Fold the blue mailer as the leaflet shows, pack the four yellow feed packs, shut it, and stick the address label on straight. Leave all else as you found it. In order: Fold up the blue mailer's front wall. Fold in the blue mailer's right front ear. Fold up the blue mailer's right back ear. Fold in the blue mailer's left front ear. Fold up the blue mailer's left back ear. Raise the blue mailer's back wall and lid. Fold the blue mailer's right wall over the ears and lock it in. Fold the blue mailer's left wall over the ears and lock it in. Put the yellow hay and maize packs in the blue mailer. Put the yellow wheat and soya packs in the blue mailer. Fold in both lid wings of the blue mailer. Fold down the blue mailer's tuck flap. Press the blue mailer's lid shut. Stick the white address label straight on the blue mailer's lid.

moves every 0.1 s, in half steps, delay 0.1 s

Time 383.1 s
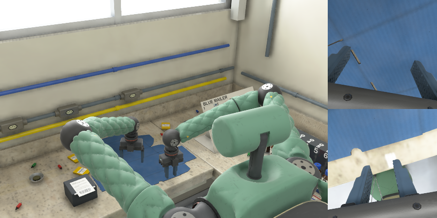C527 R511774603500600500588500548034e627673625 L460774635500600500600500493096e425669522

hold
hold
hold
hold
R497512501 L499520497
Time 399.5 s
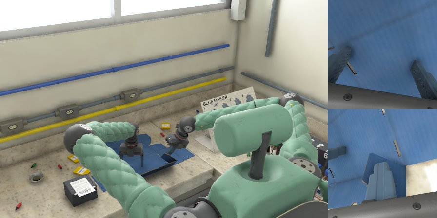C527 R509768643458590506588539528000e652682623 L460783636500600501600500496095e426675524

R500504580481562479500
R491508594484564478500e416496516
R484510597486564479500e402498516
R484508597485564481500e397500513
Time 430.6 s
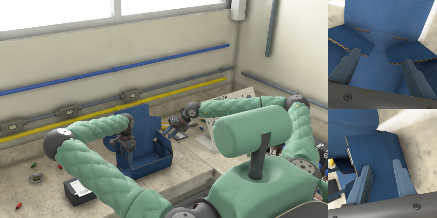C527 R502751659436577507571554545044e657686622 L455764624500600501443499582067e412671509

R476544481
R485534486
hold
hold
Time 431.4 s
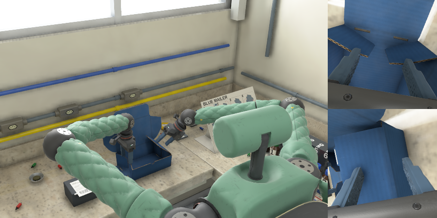C527 R498759656436576507569553549062e652688623 L455764624500600501443499582067e412671509

R469514477518500473500e419464515 L496518494
R479518485519500471500e422468512 L496518494500498500500
R488524489520500470500
R496530494519502471500
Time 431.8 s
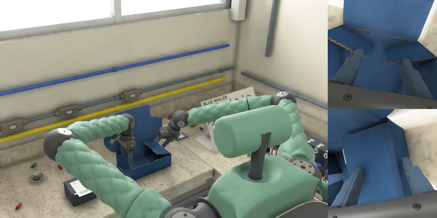C527 R493762652451585517577533554061e640680625 L455765624499600502443498582059e412670509

R501526498520502474500
R502518501517502475493
R504514502516500477500
R506516501515500479488
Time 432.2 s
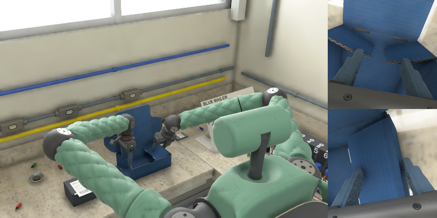C527 R493767652467590529582512557055e630677626 L455765624499600502443498582058e412670509

R508526502510500485500
R506538501505500491493
R505548503
R503550499e473528504
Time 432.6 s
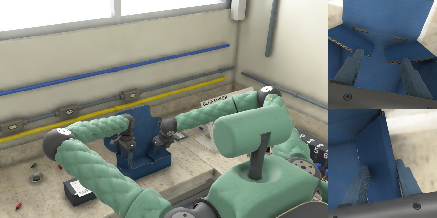C527 R495772653475590535582501557040e627677626 L455765624499600502443497582058e412670509

R503534499e479518503
R501510498501502498500e481510502
Re486512502
R499496497500500500497
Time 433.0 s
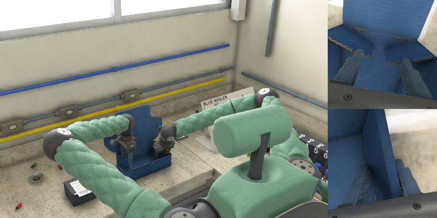C527 R495779654476591535582500557040e625679626 L455765624499600502443497582058e412670509

hold
hold
hold
R501496498501500498490
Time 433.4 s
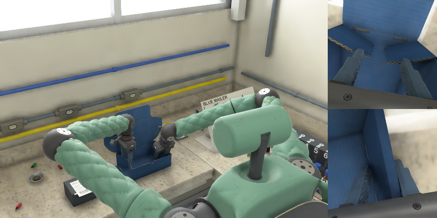C527 R495779654475591534582501557038e625679626 L455765624499600502443497582058e412670509

R504496502501500498490
R507496504500500500490
R511496505500500500490 L498514495
R512498506502500496490
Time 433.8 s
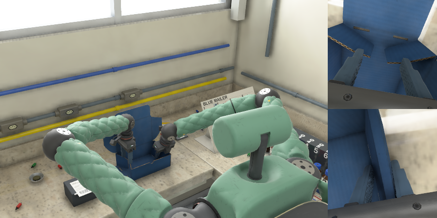C527 R496778654475591534582501557025e626679626 L455765624499600502443498582059e412670509

R511496505502500496490
R507496504504500497491
R506496501503500499493
R503496499501500498495
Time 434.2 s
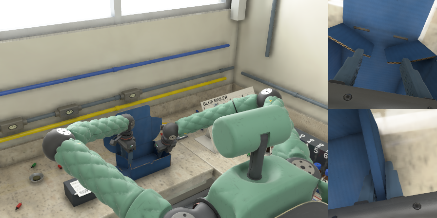C527 R497778655475591534582501557009e628679626 L455765624499600502443498582059e412670509

R503496499500500500495
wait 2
R503500499
R503504499
R503510499
R503514499
R503518499
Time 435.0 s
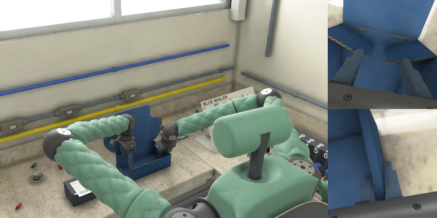C527 R497778655476590535582500557009e628679626 L455765624499600502443498582059e413671509

R503524499
R503528499
R503532499
hold
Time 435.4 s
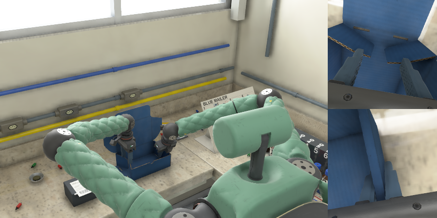C527 R497778655475590535582500557009e627680626 L455765624499600502443497582059e413671509

hold
hold
R503536499
R503538499
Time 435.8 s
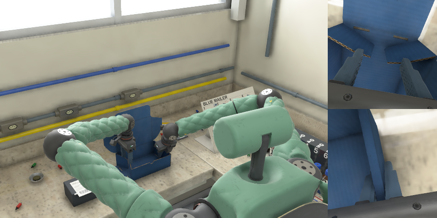C527 R497778655475590535582500557009e627680626 L455765624499600502443497582059e413671509

hold
R503538499499500497509
hold
hold
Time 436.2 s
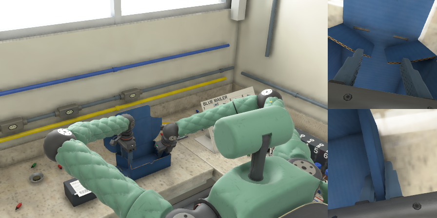C527 R497779655475590535582500557010e627681626 L455765624499600502443498582059e413671510

hold
hold
hold
R499512502504500502490 L500488487
R499506502 L496466478498500499471e496486491
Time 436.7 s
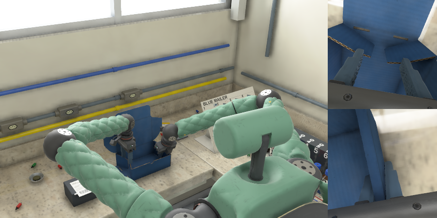C527 R498781655477591534582500557009e627681627 L455765624499600502443498582058e413671509

R501504503 L476462463e482486473
R503504499 L453470451e472492461
R512504506 L433490442498502499500e465508453
R526504515 L425502440e464514451
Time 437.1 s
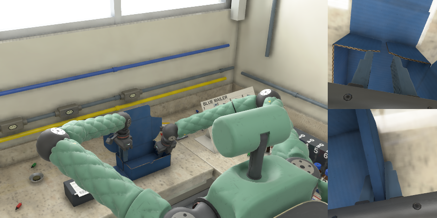C527 R498781656477591533582500557009e628680626 L448759616499600501443498582029e406666499

R541504525 L427528445498502499500e469528460
R547504531 L433550455498504499500
R545504530 L446570466498506499500
R538504526 L455576473500506500500
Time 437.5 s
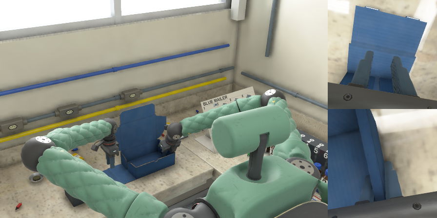C527 R506781661477591534582500557009e636681626 L434766606500600500445500584029e399672489

R523504516 L466572478500506500500e494548504
R510504507 L474554485e500534509
L487528491500502500500e503526513
hold
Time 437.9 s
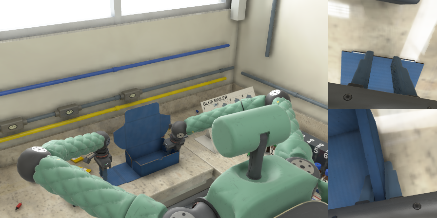C527 R509781663477591533582500557009e638681625 L427780603500600500448500585029e397678487

L501496498
hold
hold
hold
L495498502502502501500
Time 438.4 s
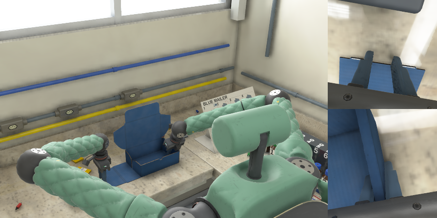C527 R509781663477591533582500557009e638681625 L426780602500600500448500585029e397678487

L491500504
L494510504
L501520503
L505516503
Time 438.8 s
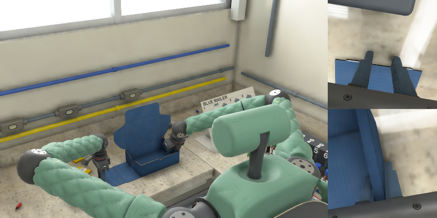C527 R509781663477591534582500557009e638681625 L425782603500600501449500586029e397678488

L507504504
L509500505500500500500
L512500504
L510498503
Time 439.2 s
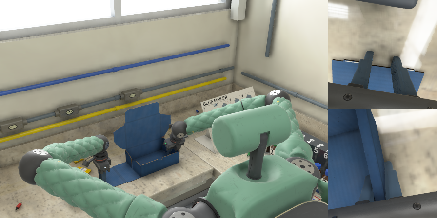C527 R509781663477591533582500557009e638681625 L426783604500600500449500586029e398680489

L508498502
L508494502
L508492502502500501500
L506490501507502504500
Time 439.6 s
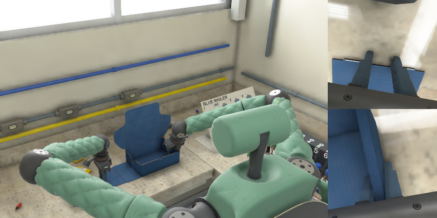C527 R510781664477591534582500557009e638681625 L427783605499600500448500586029e398680490

L506490501514502507500
L506492501518500509500e498498495
L506492501518500509500e499498497
L506492501520502510500e498496495
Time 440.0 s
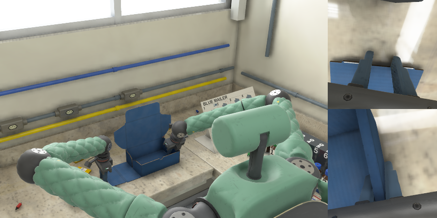C527 R510781664477591534582500557009e638681625 L427782605493599510449488585029e397677487

L506492501520502510500e498496495
L506494501518502509500
L506492501518500509500
L506494501513496505500
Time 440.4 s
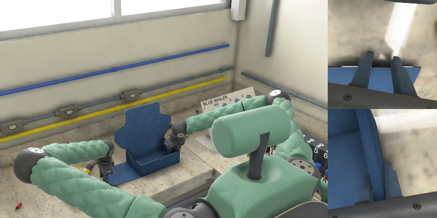C527 R510781664477591534582500557009e638681625 L427781605485596522450473583029e396675484

L506494501506492501500
L506496501501488498500
L506496501501488498500
hold
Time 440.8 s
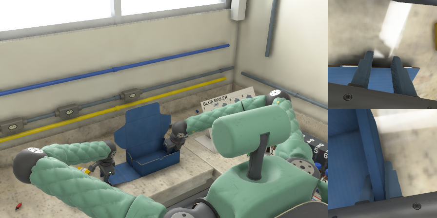C527 R510781664477591534582500557009e638681625 L427781605483596523445471578029e396675484

hold
L506496501
hold
L506492501
L507476504506500492500
L512458508513500482500e489510481
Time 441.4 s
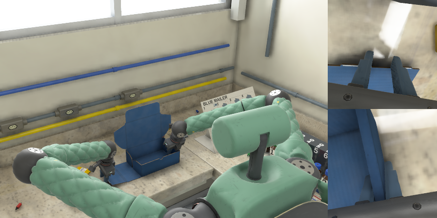C527 R510781664477591534582499557009e638681625 L427781605483596523444471577029e396675483

L514446512518498473500e483514467
L520440514523498467500e481520461
Re483506503 L529436523526500462500
L537428532530502459500
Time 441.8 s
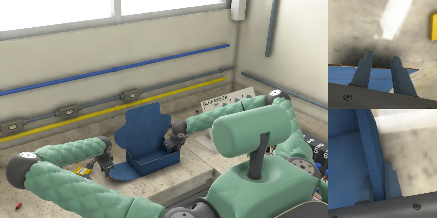C527 R510781664477591534583499556009e638681625 L430772607498594534439472574029e392675475

L542432537526504466500
L541448534520508479492
L535462529518522500500
L526474520516536522482
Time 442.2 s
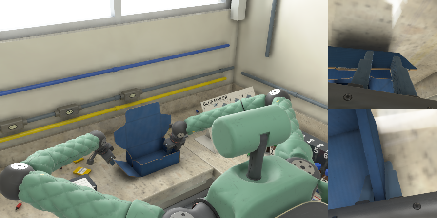C527 R510781664477591534582499557009e638680625 L438758615521584549436474572029e390681470

L523478516518548536500e512496530
L525478517518552540489e512494533
L529478517518554540500e514492534
L533480519518556540500e515494537
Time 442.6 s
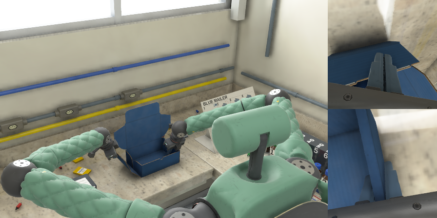C527 R510781664477591534582500558009e638680625 L443754619518583553472452583000e391678474

R499504497 L533484519519556541500e515498537
L532482521519556541506
L531486518517554542500
L533490519517554542510e517498538
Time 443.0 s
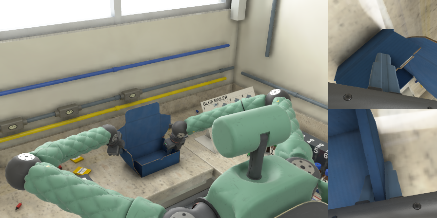C527 R510781664476591533582500558009e638680625 L449751623516580557521441577000e394675478

L533492519520554541500e516498535
L532498516517552538523e516500535
L532508516512538529500
L535518520509524518531
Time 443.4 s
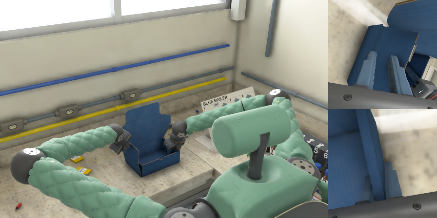C527 R510781664476591533582500558009e638680625 L455751627515578561560444557031e395674482

L531538518504512509500
L526546515
L515534505
L504514500
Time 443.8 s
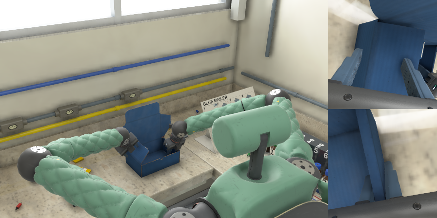C527 R510781664477591533582500558009e638680625 L462758632516577562571447547062e398678489

hold
hold
L508504502494498508500e520490535
L517510506487498518500
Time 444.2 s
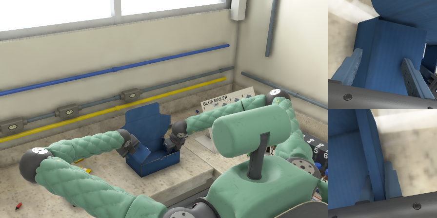C527 R510781664477591533582500558009e638680625 L462759632516576562570447547062e398678489

L522516509480498526500
L517520506479498528500
L511526501478498529500
L503530499481498529500e550486566
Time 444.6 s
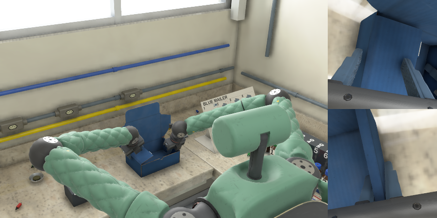C527 R510781664477591533582500557009e638680625 L465763634501585552578467554062e408671503

L499526497482500527500e550484561
L497518496483500525492
L496514494484500523500
L495516493486500520484
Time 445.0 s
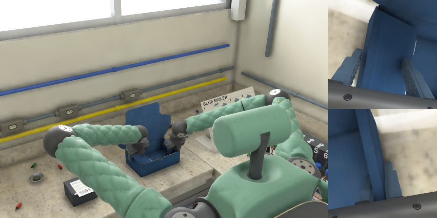C527 R510781664477591533582500557009e638680625 L466768634484590541582489556062e416666512

L491524491490498515500
L493534492494498508493
L491546491e510536521
L494550495e508540520
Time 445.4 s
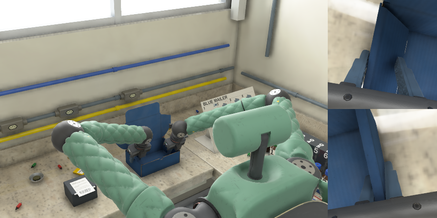C527 R510781664477591533582500557009e638680625 L464772633476590535582500557040e419666515

L497532496
hold
hold
L500498496500500500497
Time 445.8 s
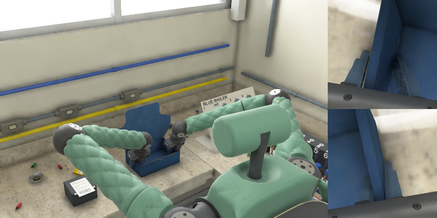C527 R510781664477591533582500557009e638680625 L464779633476591535582500557040e419670517

hold
L497498496
L494496495500500500488
L489496490500500500477
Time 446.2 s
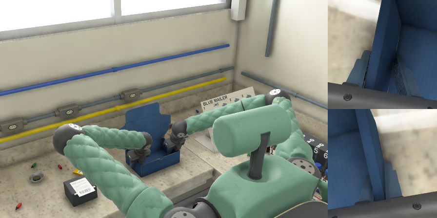C527 R510781664477591533582500557009e638680625 L463779632476591535582500557030e419670516

L490496488
L490498488499502502490
L493496492499500502491
L492496494499500502492
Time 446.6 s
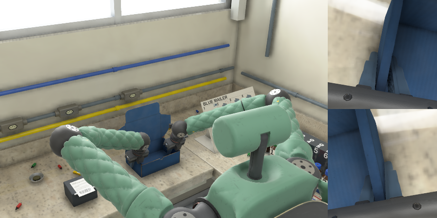C527 R510781664477591533582500558009e638680625 L462779631477591535582499557012e417670514

L497496496499500502494
L497496496499500502495
L499496497500502500495
hold
hold
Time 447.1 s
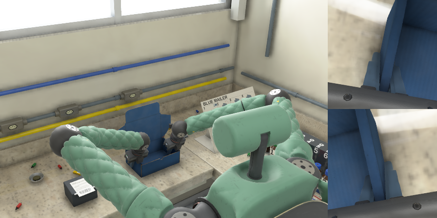C527 R510781664477591533582500557009e638680625 L461779631476591534582500557009e417670514

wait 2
L499502497
L499506497
L499510497
L499514497
L499518497e510520516
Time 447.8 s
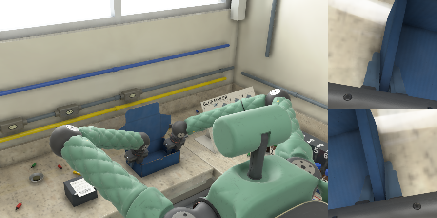C527 R510781664477591533582500557009e637680625 L461779631476591535582500557009e417670514

L499524497
L499528497
L500532496500500500500
hold
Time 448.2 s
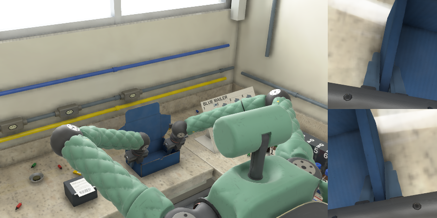C527 R510781664477591533582500557009e637680626 L461779631476591535582500557009e417670515

hold
hold
hold
hold
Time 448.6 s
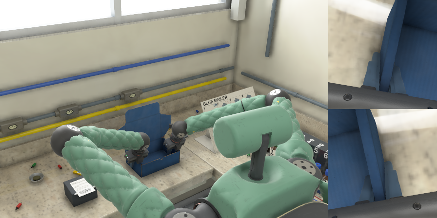C527 R510781664477591533582500557009e637680626 L461779631476591535582500557009e418670515

L499532497
L499534497
L499538497
hold
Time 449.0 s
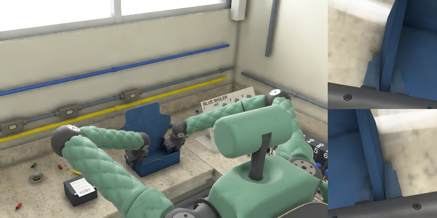C527 R510781664477591534582500557009e637680626 L461779631476591535582500557009e418670515

L499536497500500500509
hold
hold
hold
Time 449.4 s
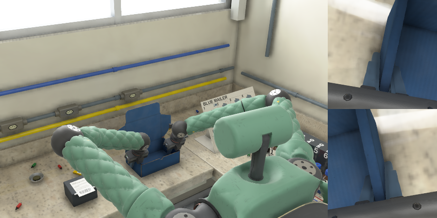C527 R510781664477591533582500557009e637680625 L461781631476591533582501557010e418671515

hold
R499496497500500500500 L499498497500500500500
hold
hold
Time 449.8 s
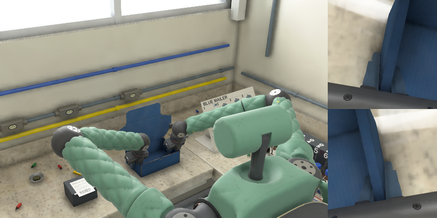C527 R510781664477591533582500557009e637680625 L461781630477592532582501558010e418671515

hold
hold
R500494496 L501494494500500500500
R500494496
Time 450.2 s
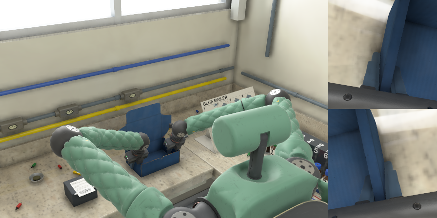C527 R510781664477591533582500557009e638680625 L461781631477592532582500557010e417671515

hold
hold
hold
R499498497500500500517 L499498497502500501516
hold
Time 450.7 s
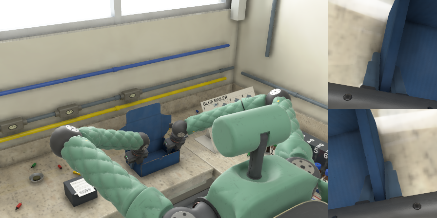C527 R510780664476591534582500557009e638680625 L461780630477592532582500557010e417671514

hold
hold
R501498498 L501496498
R499474497504500502500 L498482499505500503500
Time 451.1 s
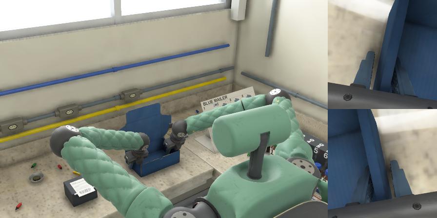C527 R510780664476591533582500557026e638680625 L461780630477592533582500557026e417671514

R499446497 L498462499
R502420496502502501500 L496432494e501476494
R506404496500506500500 L496410489e501464489
R518400505496520500500 L488404471497496496500e490462475
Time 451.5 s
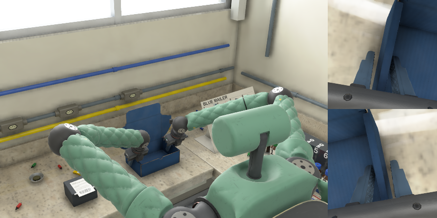C527 R510771664476591535582500557026e641676624 L461773630476591535582500557026e416667512

R533406514492538498500 L478418446495490493500e476470459
R547430522489552499500 L465446422491486491500e464484446
R555446524489558499540 L459470408490484488540e459494439
R559458525487562498540 L458486401488482487540e458502436
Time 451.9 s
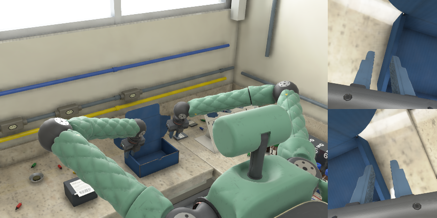C527 R518752668486593535595503531026e646667622 L456756618478593529578499563026e408656498

R559460525487562498540 L457488400488480487540e456506431
R558460523487562498540 L459490399488482487540e459508430
R559460521487560498540 L457488398488482487528e461508426
R550464516490552497540 L459488399488482487500e464510426
